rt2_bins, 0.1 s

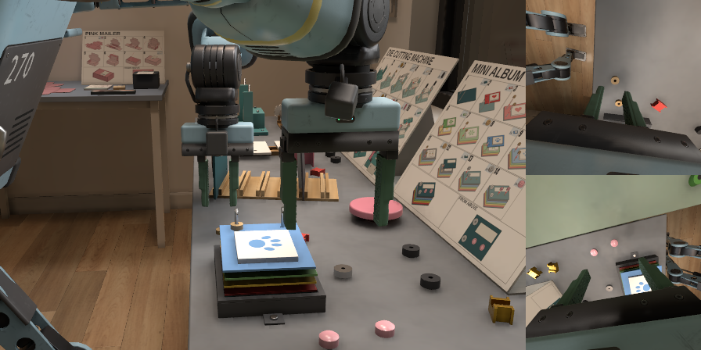R 496 -290 145, 0 -1 -100, -100 -3 0, 87. L 374 26 62, 0 -7 -100, 100 -6 0, 34. Base. Camera 374 -842 348, 8 96 -27, 100 -8 0

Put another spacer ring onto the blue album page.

0 128 128 128 128 128 128 54 128 128 122 128 127 128 177 128 128 128
